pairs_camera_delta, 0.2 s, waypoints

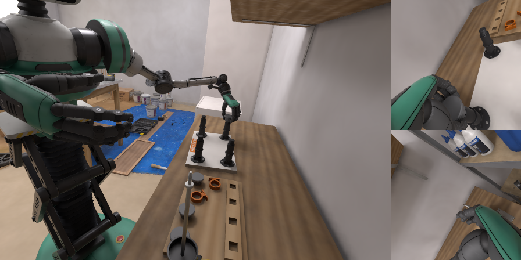R -143 -54 309, 72 -21 67, 59 68 -42, 96, tips 15 -12 123, 21 106 124, 4 106 125, -13 107 122, -28 104 102. L 184 -62 1039, -9 91 41, -63 -37 68, 39, tips 15 -19 124, 21 -74 125, 4 -72 124, -12 -70 122, -28 -71 109. Base. Camera 503, 9 -90 -42

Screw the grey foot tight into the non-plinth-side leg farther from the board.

R: position x=+0 y=+0 z=+0 | L: position x=+1 y=-1 z=+0 rotation rx=+2.2 ry=-21.8 rz=-10.0 grip=+8 thumb thumb_x=+0 thumb_y=+3 thumb_z=+0 index index_x=+0 index_y=-3 index_z=+0 middle middle_x=+0 middle_y=-5 middle_z=+1 ring ring_x=+0 ring_y=-10 ring_z=+0 little little_x=+0 little_y=-8 little_z=+0 | base forward=+0 left=+0 turn_left=+0.0
